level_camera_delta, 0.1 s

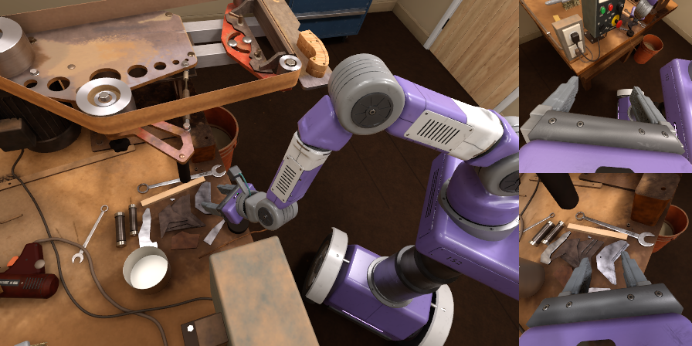R -25 744 369, -61 67 42, 57 0 82, 55. L 513 456 -124, -66 67 35, 47 0 88, 94. Camera 1567, 11 85 52, 99 -13 0

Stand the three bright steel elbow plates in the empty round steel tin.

R498504501500500500495 L500500500
